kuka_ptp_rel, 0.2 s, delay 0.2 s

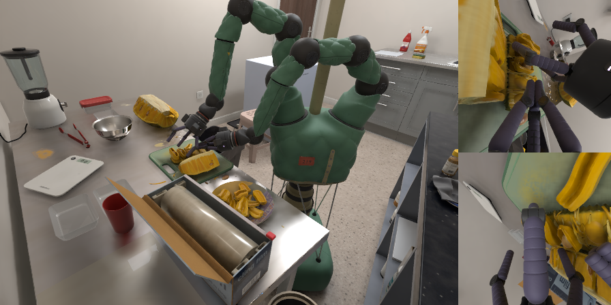R joints 76 -24 64 110 153 36 -87, 212 -583 862, 47 -58 -67, -40 54 -74, 98. L joints -69 66 32 83 159 55 90, 170 -507 851, 0 -96 -28, 0 -28 96, 2. Torso joints 199. Camera 1059 -299 1381, -85 -7 -53, -9 100 2

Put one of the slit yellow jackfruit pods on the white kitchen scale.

R: PTP_REL {A1 -0.01, A2 0.10, A3 0.02, A4 -0.11, A5 0.03, A6 0.01, A7 -0.02}
L: GRIP(0.4)
